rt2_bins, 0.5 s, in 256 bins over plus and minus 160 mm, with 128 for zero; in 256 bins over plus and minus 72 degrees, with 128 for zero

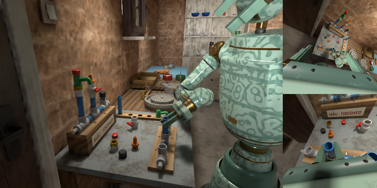R 473 -48 869, 82 -9 -57, -11 -99 0, 25. L 436 237 1285, 48 -48 -73, -32 -87 36, 110. Base. Camera 729 627 1242, -21 -93 -31, -98 22 -1

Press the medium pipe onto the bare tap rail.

0 129 128 128 128 128 128 140 128 128 128 128 128 128 0 128 128 128
